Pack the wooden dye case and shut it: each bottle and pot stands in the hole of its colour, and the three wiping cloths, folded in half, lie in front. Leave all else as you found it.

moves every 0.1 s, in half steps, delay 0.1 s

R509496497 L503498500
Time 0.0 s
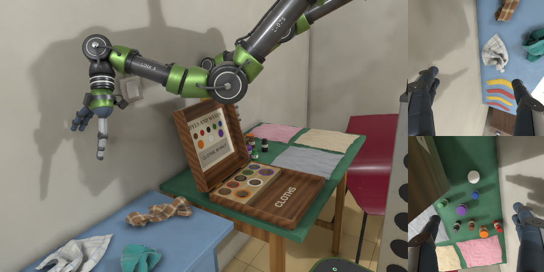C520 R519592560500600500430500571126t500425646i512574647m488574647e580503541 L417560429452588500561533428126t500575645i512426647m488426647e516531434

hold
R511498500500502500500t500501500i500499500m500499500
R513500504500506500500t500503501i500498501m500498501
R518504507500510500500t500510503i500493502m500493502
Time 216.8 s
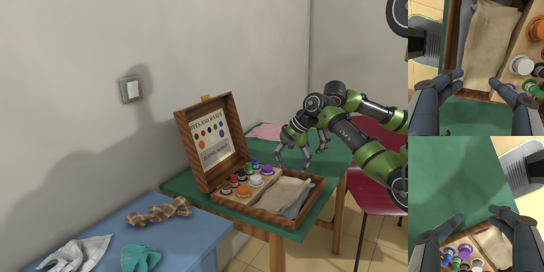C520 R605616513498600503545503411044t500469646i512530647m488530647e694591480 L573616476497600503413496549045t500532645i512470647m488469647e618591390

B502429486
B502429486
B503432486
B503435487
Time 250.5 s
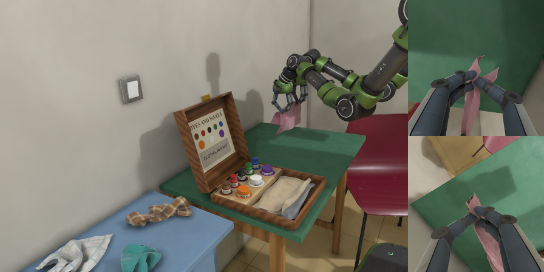C520 R622597616500600500548500412000t500493645i512505647m488504646e693577553 L590598579500600500417500556000t500505642i512493645m488492645e634576495

R533498437500504500500 L528498442
R533498437 L528498442500504500500
R533498437500504500500 L528498440
R533498437 L528498440
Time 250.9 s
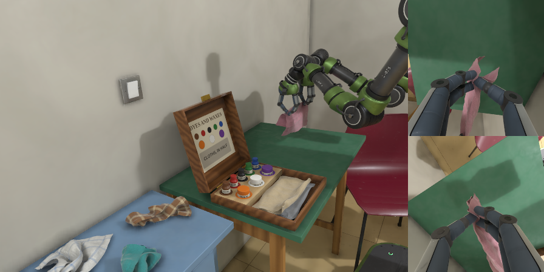C520 R627597605500600500546500411000t500493645i512505647m488504646e699582547 L594597569500600500418500557000t500505642i512493645m488492645e637581487

R532498435499504499500 L528498440499502499500
R533498437499504499500 L529498441
R533498437 L529498441500504500500
R533498437500504500500 L529498441
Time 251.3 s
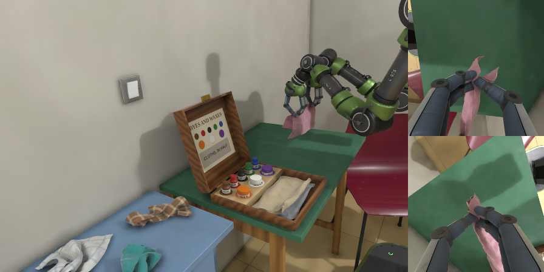C520 R633597595500600500544500410000t500493645i512505647m488504646e704585541 L599597559501600500419501558000t500505642i512493645m488492645e640585479

R533496437 L529498441
R535496435500504500500 L529498441499502499500
R533498437 L528498442499502499500
R533498440499504499500 L526498444
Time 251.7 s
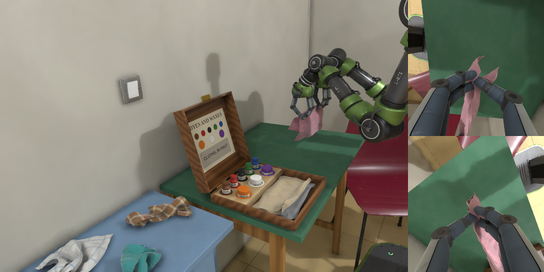C520 R638597584500600500542500409000t500493645i512505647m488504646e710588535 L604597549501600500419501559000t500505642i512493645m488492645e644588471

R531498442 L525498448500502500500
R529498450 L523498452
R523498455500502500500 L520498458500502500500
R520500464 L517498466
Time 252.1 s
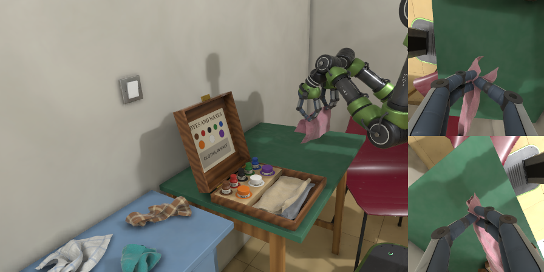C520 R643597575500600500541500409000t500493645i512505647m488504646e716589531 L608597541501600500420500560000t500505642i512493645m488492645e647590463

R516498471500502500500 L513500473499502501500
R512500480 L510500482
R507498487 L507498487
L504498493
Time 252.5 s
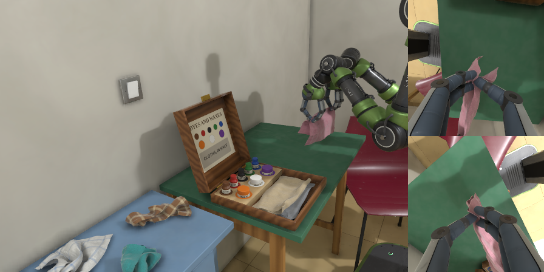C520 R645597571500600500540500408000t500493645i512505647m488504646e718590529 L609597537500600500421500561000t500505642i512493645m488492645e648590460

hold
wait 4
L503500500
hold
hold
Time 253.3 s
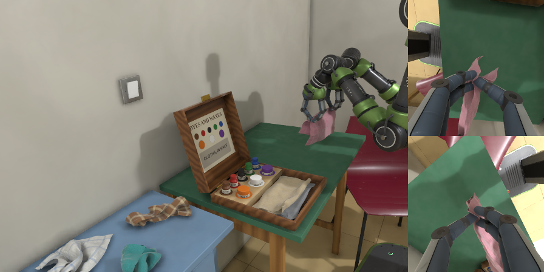C520 R645597571501600500540500408000t500493645i512505647m488504646e718590529 L610597537500600500421500561000t500505642i512493645m488492645e648590460

hold
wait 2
B500505501
B499514503
B499525505
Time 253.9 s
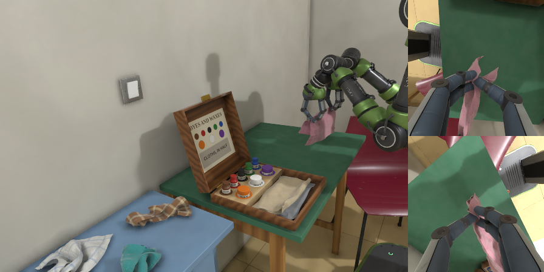C520 R645597570500600500540499409000t500493645i512505647m488504646e716590528 L609597537500600499420500561000t500505642i512493645m488492645e647590458

L496500493501500499500 B499535507
L494500491 B498544509
B497552511
B497559513
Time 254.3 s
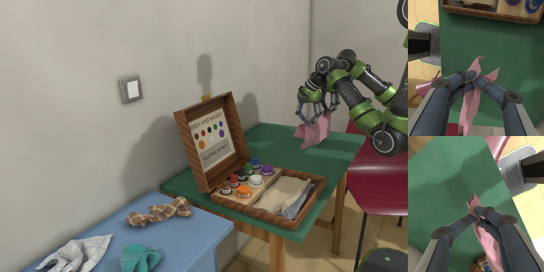C520 R629597555501600500543499410000t500493645i512505647m488504646e703590515 L594597521500600500419501558000t500505642i512493645m488492645e635590444

B498564514
L500498497 B497568514
B497570514
B496570515
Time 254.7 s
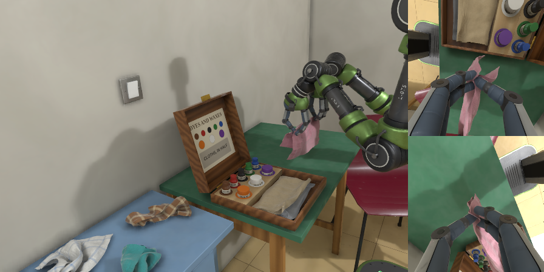C520 R609597535500600500546499411000t500493645i512505647m488504646e682590495 L576597499500600500417501556000t500505642i512493645m488492645e617590421

R501498496 B497569515
B497567514
B497563513
B497557512
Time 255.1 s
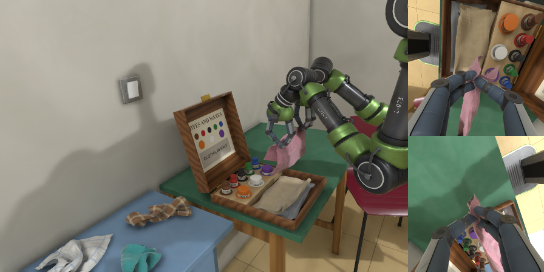C520 R587597509501600500550500413000t500493645i512505647m488504646e662590474 L555597473501600500415501552000t500505642i512493645m488492645e600590397

B498550511
B498542509
B498532507
B499522505
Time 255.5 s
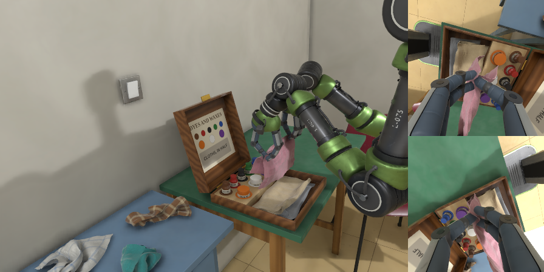C520 R572597491501600500552500415000t500493645i512505647m488504646e649590459 L541597453501600500413501549000t500505642i512493645m488492645e589590381

B500512503
hold
hold
hold
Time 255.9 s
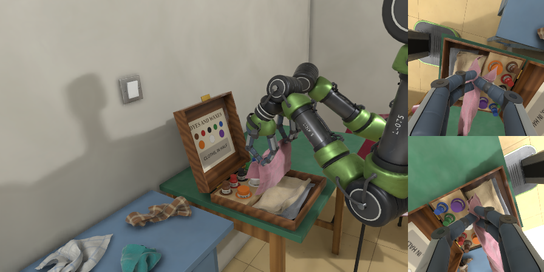C520 R569597487501600500553500415000t500493645i512505647m488504646e647590457 L538597449501600500413501549000t500505642i512493645m488492645e587590379

hold
hold
hold
hold
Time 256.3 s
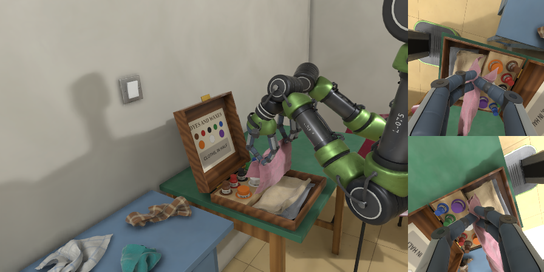C520 R569597488501600500553500415000t500493645i512505647m488504646e647590457 L538597449501600500413501549000t500505642i512493645m488492645e587590379

hold
hold
hold
hold
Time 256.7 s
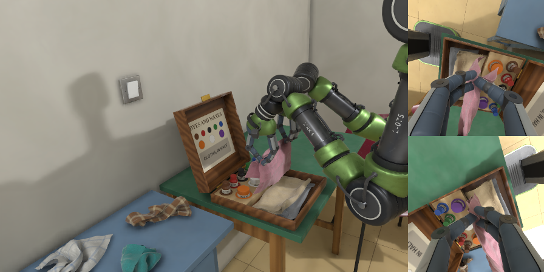C520 R569597488501600500553500415000t500493645i512505647m488504646e647590457 L539597450501600500413501549000t500505642i512493645m488492645e587590378

R501502499 L500500500
R500504500500502500500 L499504501
R499512501500504500500 L497510503
R497518503500506500500 L494516506
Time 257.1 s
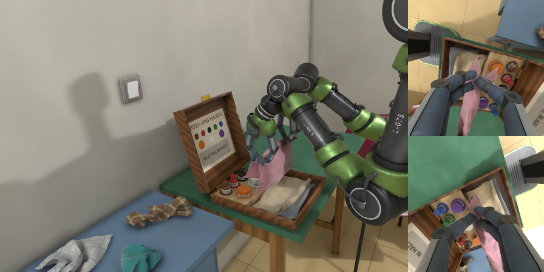C520 R569597488501600500552500415000t500493645i512505647m488504646e647590457 L538598450501600500413501549000t500505642i512493645m488492645e587590379

R497524506501506501500 L493522507501498501500
R496526507501506501500 L491526508
R494526508501506501500 L489526508
R491524508500506500500 L487524510
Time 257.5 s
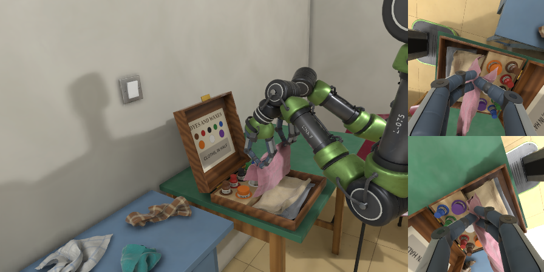C520 R568601489500600500549500413000t500493645i512505647m488504646e649590457 L537602451500600500412500548000t500505642i512493645m488492645e588590378

R487520510500506500500 L486520511
R486516511 L484516512
R483512514 L481512515
R483508517 L480508517
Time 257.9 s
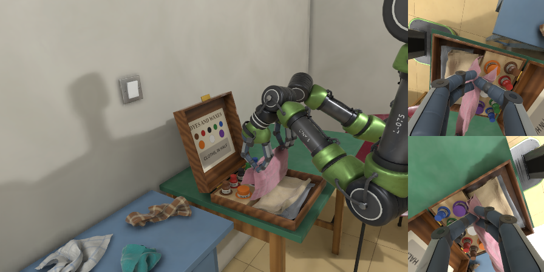C520 R565605491500600500547500412000t500493645i512505647m488504646e647590457 L534605453500600500412500548000t500505642i512493645m488492645e587590379

R483506517 L481506515
R486508514 L484506515
R487510510 L489510511
R493514504 L493514507
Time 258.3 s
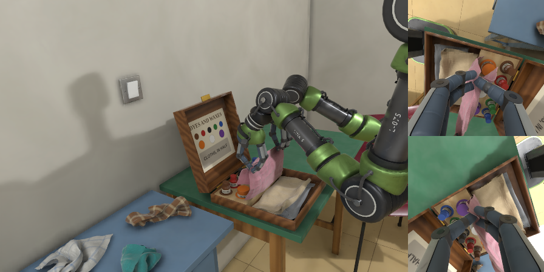C520 R562607494500600500547500412000t500493645i512505647m488504646e645589458 L531607456500600500412500548000t500505642i512493645m488492645e585590381

R499516501 L499516501
R503518500 L501518499
R504518499 L503518497
R503518497 L504518496
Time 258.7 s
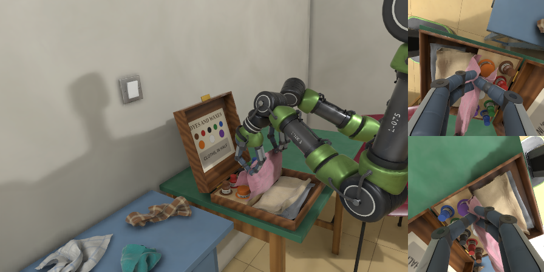C520 R562610494500600500547500412000t500493645i512505647m488504646e646590458 L530610457500600500412500548000t500505642i512493645m488492645e586590381

R503514497 L503514497
R503508497 L503508497
L501504499
L501500499500498500500
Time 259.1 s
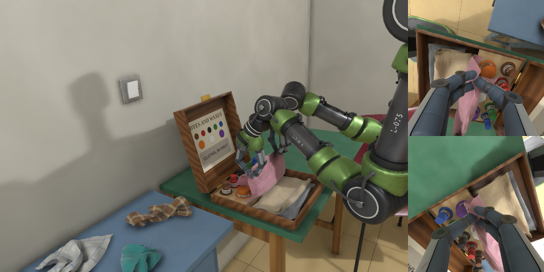C520 R562612494500600500547500412000t500493645i512505647m488504646e647590457 L530612457500600500412500548000t500505642i512493645m488492645e586590379

hold
hold
hold
hold
hold
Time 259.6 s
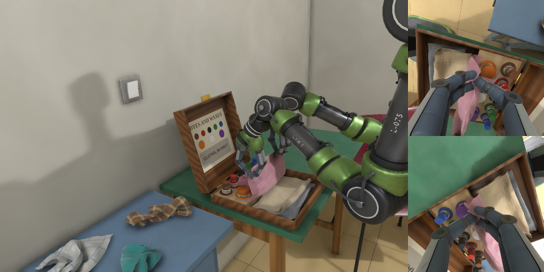C520 R562612494500600500547500412000t500493645i512505647m488504646e647590457 L530612457500600500412500547000t500505642i512493645m488492645e586590380

hold
R501500501
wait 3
R503500497 L504500496
R504502496 L507500496
R507504493501500501500 L511500492
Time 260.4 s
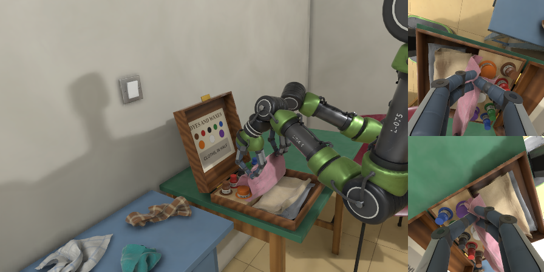C520 R562612494500600500547500412000t500493645i512505647m488504646e647590457 L531612456500600500412500547000t500505642i512493645m488492645e586590379

R510506493 L514500489501500501500
R511508492 L519500485
R513510490501500501500 L523502483
R513512490 L524502482501500501500
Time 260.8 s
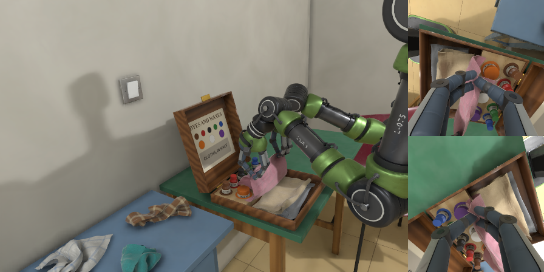C520 R564614493500600501547501412000t500493645i512505647m488504646e650590457 L533612454499600501412499547000t500505642i512493645m488492645e588591376

R514512489501500504500 L524502482
R514512489 L523502481503500503500
R514512489 L524502482
R511510489501502501500 L523502483
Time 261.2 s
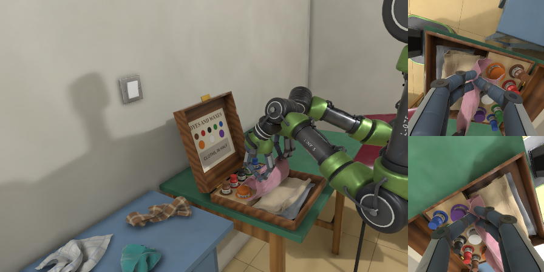C520 R566616491498600501547502412000t500493645i512505647m488504646e654591455 L537613451498600502412498547000t500505642i512493645m488492645e591591372

R510510490 L520500486501500501500
R507506493 L514500489
R507504496501500501500 L509500492
L506500494
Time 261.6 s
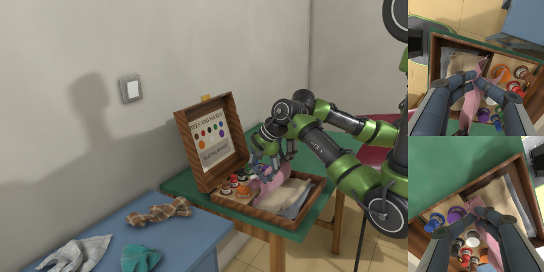C520 R567617490497600502546503411000t500493645i512505647m488504646e656591455 L540613450498600503412497547000t500505642i512493645m488492645e593591369

hold
hold
R501500499
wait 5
R504500499 L501502499
R506502497 L501504499
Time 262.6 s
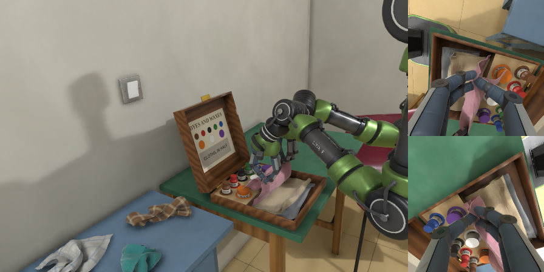C520 R567618490497600502546503411000t500493645i512505647m488504646e657591455 L540613449498600502412497547000t500505642i512493645m488492645e593591368

R510506493 L503510497501500501500
R511510489501500501500 L506516494
R516514488 L506522492503500503500
R519516485503500503500 L507524490503500503500
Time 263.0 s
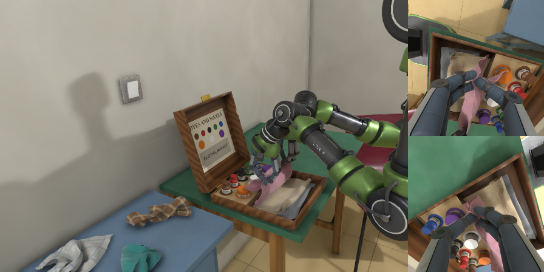C520 R568619489497600503546504411000t500493645i512505647m488504646e659591454 L540616449497600503412496547000t500505642i512493645m488492645e594591366

R520518483503500503500 L507526493503500503500
R520518483503500503500 L509526492503500503500
R520518483503500503500 L510526490503500503500
R520516483503500503500 L511524489504500504500
